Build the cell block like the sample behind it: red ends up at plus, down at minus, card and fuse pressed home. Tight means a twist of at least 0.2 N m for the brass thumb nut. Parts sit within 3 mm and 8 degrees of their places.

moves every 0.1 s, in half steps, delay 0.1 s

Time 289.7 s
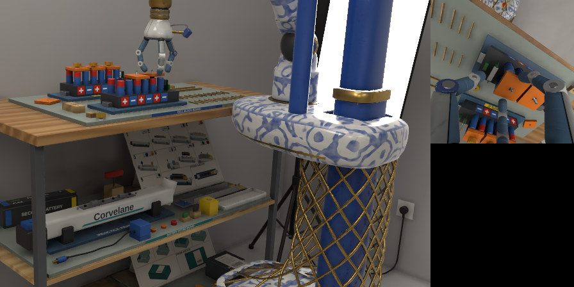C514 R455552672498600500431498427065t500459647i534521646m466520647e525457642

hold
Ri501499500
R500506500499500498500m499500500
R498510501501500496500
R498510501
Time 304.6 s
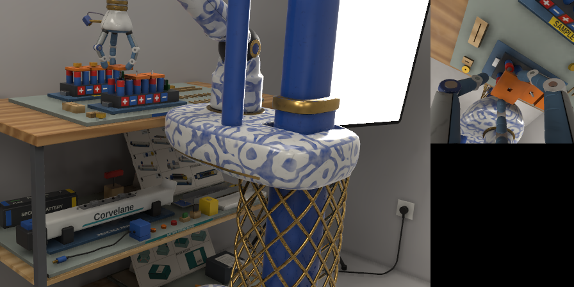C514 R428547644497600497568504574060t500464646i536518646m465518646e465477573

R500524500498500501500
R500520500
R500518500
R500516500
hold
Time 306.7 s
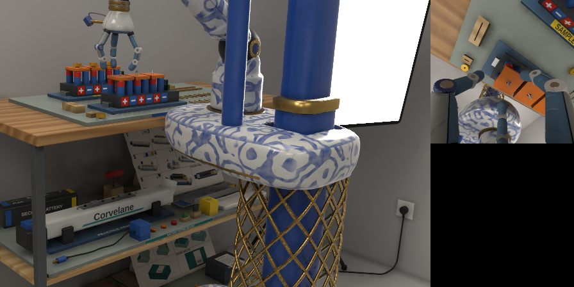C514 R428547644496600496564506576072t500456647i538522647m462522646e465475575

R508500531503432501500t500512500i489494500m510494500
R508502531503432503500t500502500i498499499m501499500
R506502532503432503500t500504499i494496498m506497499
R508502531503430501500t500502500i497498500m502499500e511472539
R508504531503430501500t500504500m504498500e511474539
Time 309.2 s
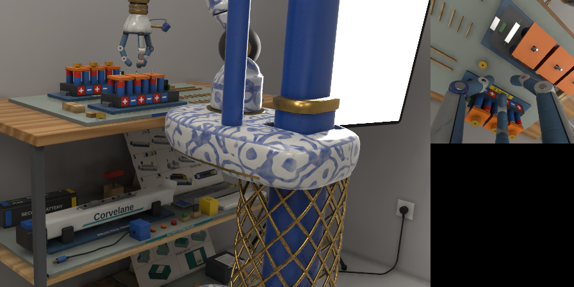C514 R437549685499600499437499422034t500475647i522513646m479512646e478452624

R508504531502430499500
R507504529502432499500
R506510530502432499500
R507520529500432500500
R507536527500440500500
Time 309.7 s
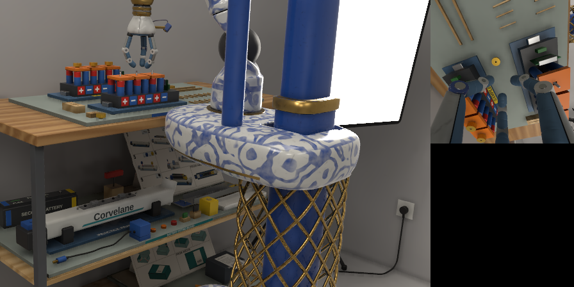C514 R440551694500600500502500400034t500475647i522513646m479512646e478453631

R506550523501450502500e504508543
R504556518503462501500e519504557
R504550511503478501500e518504549
R501538502500490500500e507506529
R499518498
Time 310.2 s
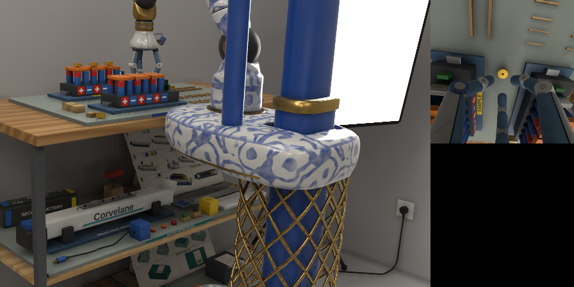C514 R441564699500600500542500409034t500475647i522513646m479512646e479455643

R500504500
hold
hold
hold
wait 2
R500520500
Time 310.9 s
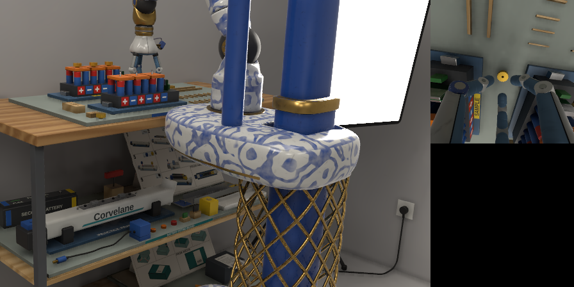C514 R441566699500600500543500410034t500475647i522513646m479512646e479456645

R501538497
R501542497
R502534499e498508520
R500524500e504506520
R500514500e504502511
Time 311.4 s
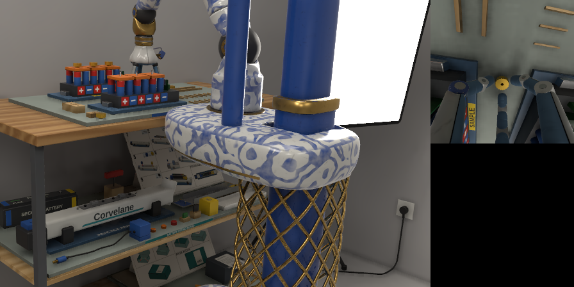C514 R441575699500600500543500410034t500475647i522513646m479512646e477459648

R500506500e503500503
hold
hold
Rt500503500i498499500m502499500
Rt500505500i493496500m506496500
Rt500505500i492495500m505497500
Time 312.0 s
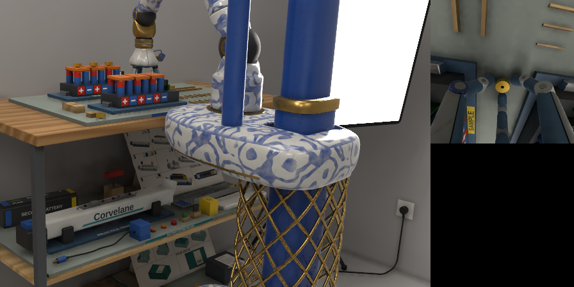C514 R441576699500600500543500410033t500476647i521513647m479512646e477459650

Rt500505500i496497500
Rt500503500i500500499
Rt500503498i496497497m504498498
Rt500506497i491494495m509495496
Rm508495496
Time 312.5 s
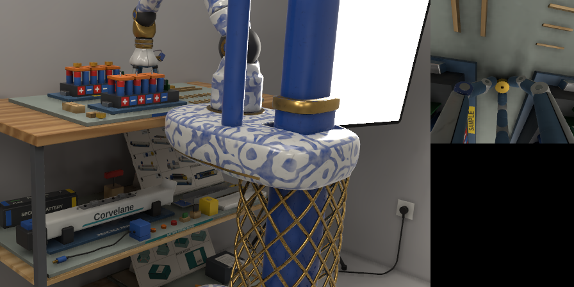C514 R441576699500600500543500410023t500481647i517510646m483510646e477459650

Ri492495497m507496497
Ri492496497
hold
hold
R500478500
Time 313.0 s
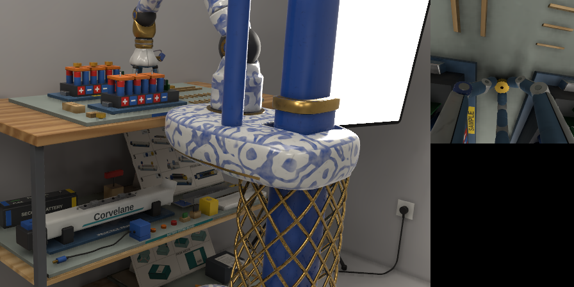C514 R441576699500600500543500410022t500481646i516509646m484509646e477459650

R501452497e532480489
R501424489500498500500e551468483
R501410477500494500500e553464468
R499416446500486500500t500506497i491495496m508496496
R499432412500476500500t500507497m509495496
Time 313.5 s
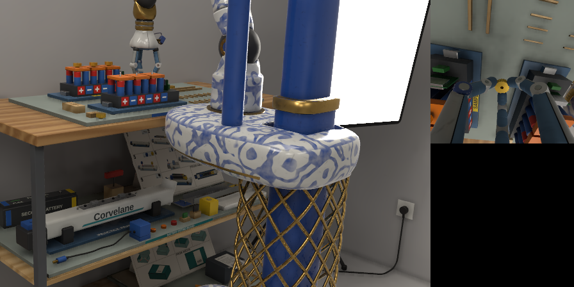C514 R441559695499600500546501411022t500481646i516509646m484509646e486453645

R499444395500470500500t500508497i489494495m510494495
R498450391499470498500
R498454391499470498500
R499458399497472499500i490494495m511495495
R499468420497478499500
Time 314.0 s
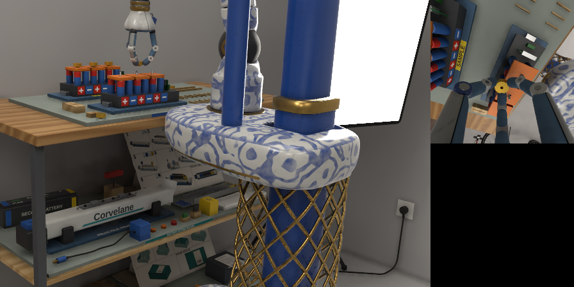C514 R441545668499600502567502426021t500481646i515509646m484509646e500445628

R499478446497484499500
R500490473
Rt500505498i494496497m507496497
hold
hold
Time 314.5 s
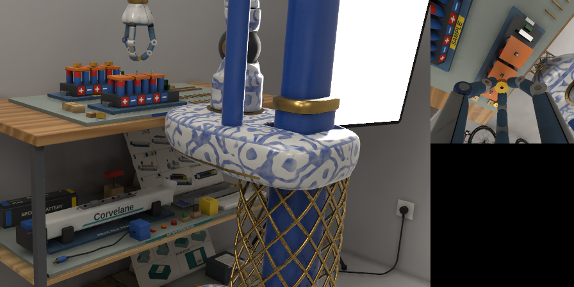C514 R441541658500600501574500433021t500481646i516509646m484509646e506444623

hold
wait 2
R500512500
R500524500498500501500
R500530500
R500528500
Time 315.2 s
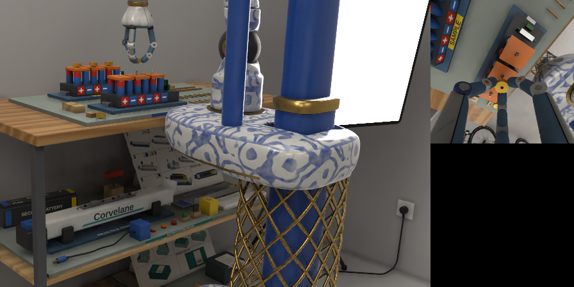C514 R441544658500600500574500433022t500481646i516509646m484509646e505444624

R501518497
R499510496
R498506494
R499508496
R500512500
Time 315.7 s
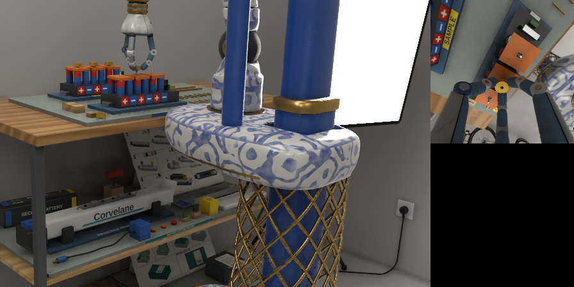C514 R441548658500600500574500433022t500481646i516509646m484509646e503445625

R500516500
R500512500
Ri492496497
Rt500506497i491495496m508496496
Rt500507497i490495496m509495496
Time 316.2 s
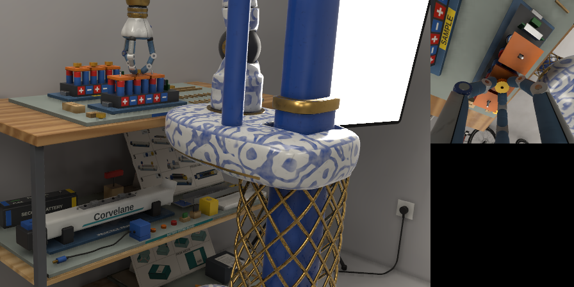C514 R441551657500600500574500433021t500481646i516509646m485509646e502445626

Rt500508496i489494495m510495495
hold
R500500500498508501500i488494495m510494495
R500500500500546500500t500509496i488494494
R498500501500588500500i487494494
R497500499500610500500t500508497i489495495
R498500501500616500500t500509496i487494494m511493494
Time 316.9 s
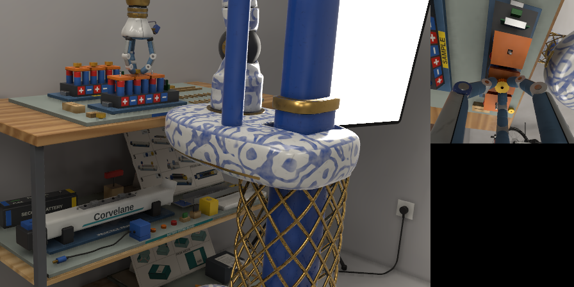C514 R441551658499600499539499408021t500481646i516509646m485509646e502445626

R498500501500616500500
R498500501500614500500
R498500501500614500500i487495494
R498500501500616500500
R500500500500616500500
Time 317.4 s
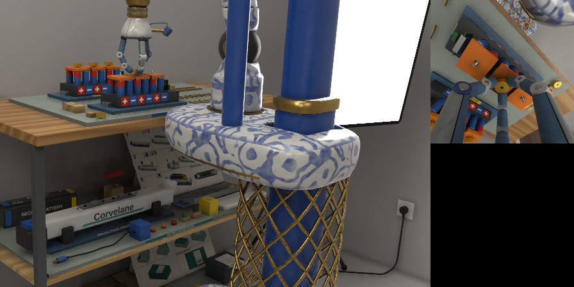C514 R441551658499600500439499421021t500481646i516509646m485509646e502445625

R500500500498616501500
R500500500498614501500
R500500500499614498500
R500500500499616498500
R500500500500614500500
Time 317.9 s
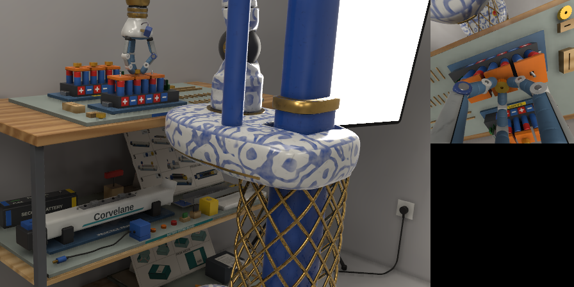C514 R441551658500600499400500505021t500481646i516509646m485509646e502445625

R500500500500616500500
R500500500500614500500
R500500500500614500500
R502500499500614500500
R502500499500616500500
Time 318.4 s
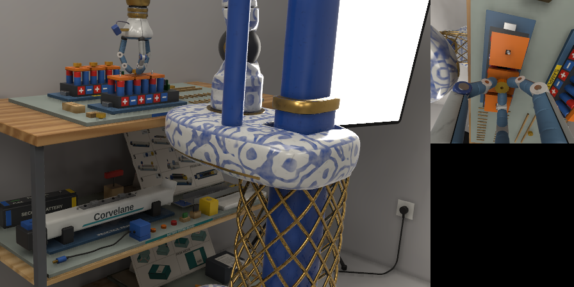C514 R441551658499600499465500594021t500481646i515509646m484509646e502445625

R500500500500616500500
R500500500500616500500
R499500498500616500500
R499500498500614500500
R499500498500614500500
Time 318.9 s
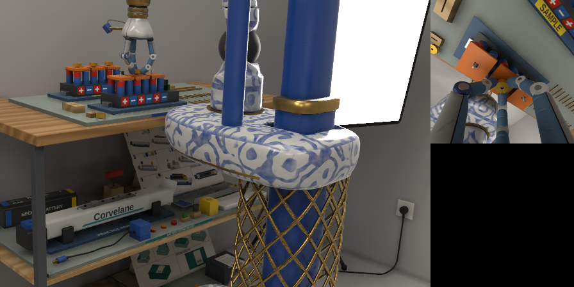C514 R441551658499600499556501583021t500481646i516509646m484509646e502445625

R499500498500616500500
R499500498500616500500
R499500498500616500500
R499500498500608500500
R499500498500568500500
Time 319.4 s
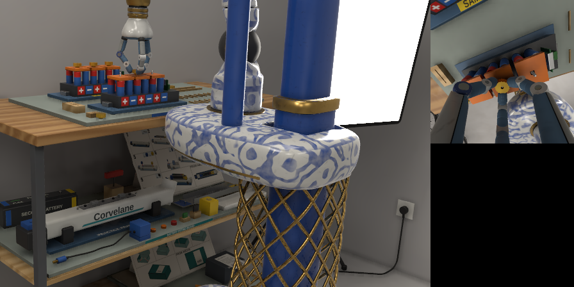C514 R441551658499600500598501481021t500481646i516509646m485509646e502445625

hold
R500500500500504500500
hold
R499500498500492500500t500506498i490496496m508494496
R500498500500452500500t500502499i497499499m503498499
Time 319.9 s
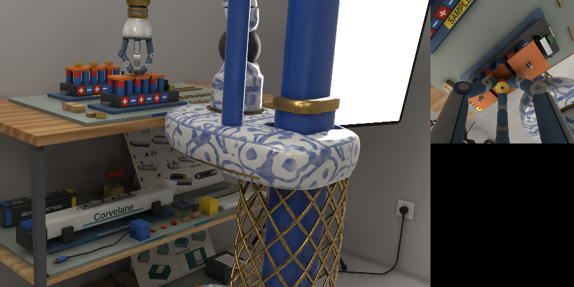C514 R441551658499600500593500462021t500481646i516509646m485509646e502445625

R500496500500410500500t500499500i501500500m500501500
R500496500500388500500i502500500m499501500
R500498500500386500500t500498500i502500500m499501500
R500500500498386501500t500498500i502500500m498502500
R500500500498386501500t500498500
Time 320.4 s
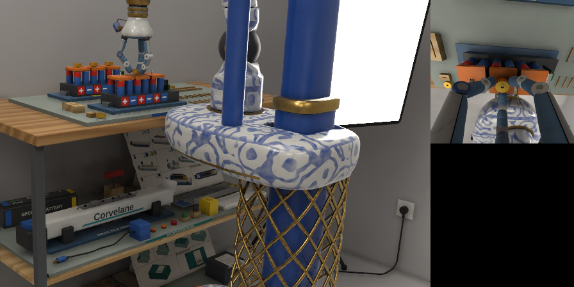C514 R441551658500600500589501545026t500479646i518511647m483510646e502445625

R500500500500386500500
R501500502500386500500t500499500i502501500m498501500
R500500500500386500500t500499500
R500500500501386502500t500499500m498500500
R500500500501384502500
